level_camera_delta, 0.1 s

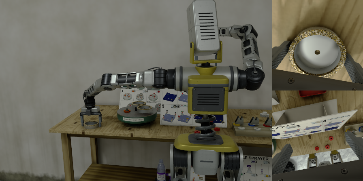R 449 213 1705, 0 100 1, 99 0 -17, 110. L -313 580 1653, 0 100 0, 99 0 -17, 110. Base. Camera 594, -1 21 98, 100 3 0

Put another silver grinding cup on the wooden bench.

R500500500 L500497500500500500501
